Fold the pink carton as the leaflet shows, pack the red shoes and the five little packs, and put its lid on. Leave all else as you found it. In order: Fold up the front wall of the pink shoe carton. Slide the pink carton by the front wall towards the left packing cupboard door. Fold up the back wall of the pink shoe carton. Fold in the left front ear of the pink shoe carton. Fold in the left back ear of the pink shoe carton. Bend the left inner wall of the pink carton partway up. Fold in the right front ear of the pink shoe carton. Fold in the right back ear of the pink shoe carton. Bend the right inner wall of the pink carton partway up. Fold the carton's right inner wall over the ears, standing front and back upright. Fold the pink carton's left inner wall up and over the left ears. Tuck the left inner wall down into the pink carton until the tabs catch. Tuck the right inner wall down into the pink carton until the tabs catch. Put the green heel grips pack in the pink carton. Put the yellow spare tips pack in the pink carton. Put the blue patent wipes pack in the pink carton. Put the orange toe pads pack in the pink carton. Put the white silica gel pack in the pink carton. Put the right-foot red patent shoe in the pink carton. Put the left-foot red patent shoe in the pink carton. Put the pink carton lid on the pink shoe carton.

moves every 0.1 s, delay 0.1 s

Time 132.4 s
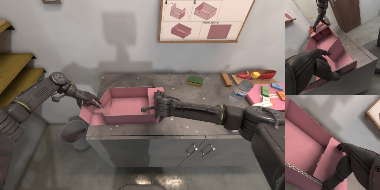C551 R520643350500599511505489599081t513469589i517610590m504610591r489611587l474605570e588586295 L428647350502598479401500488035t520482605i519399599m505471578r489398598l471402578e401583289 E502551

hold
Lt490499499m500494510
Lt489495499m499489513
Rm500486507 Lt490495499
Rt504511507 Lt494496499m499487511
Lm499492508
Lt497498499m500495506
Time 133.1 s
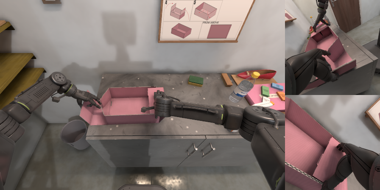C551 R520643350500599510505490599081t514469589i517610590m503610591r489611587l474605570e588586295 L428647350502598479401500487038t510480605i519399599m504460592r489398598l471402578e401583289 E502551

Rt505511507m501486507 Lt497498499m500497505
Lm500498505
Rt505510507 Lm500497504
Rm501487507 Lt497498499m500497504
hold
Rt504510507
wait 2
Lt504489501
Rt504509506m501487506 Lt506488501
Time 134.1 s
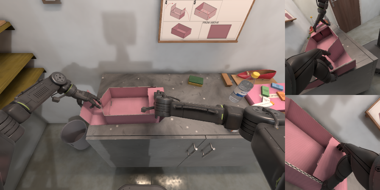C551 R520643350500599510505490599081t514470589i517610590m503610591r489611587l474605570e588586295 L428647350503598479401500487042t507479604i519399599m503450605r489398598l471402578e401583289 E502551

Lt508489501
Lt507493500
Rm501488506 Lt506496500
Lt504497499
Lt502498499
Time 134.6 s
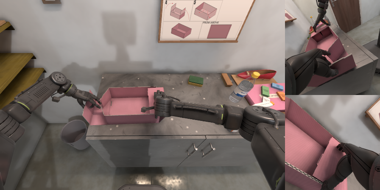C551 R520643350500599510505490599081t514469589i517610590m503610591r489611587l474605570e588586295 L428647350502598480401500487033t513470605i519399599m503450605r489398598l471402578e401583289 E502551

Lt500498499
Lt498498499
Lt496497499
Rm500489506 Lt496497499
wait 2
Lt499499500m501515491
Lt501493498m501517490
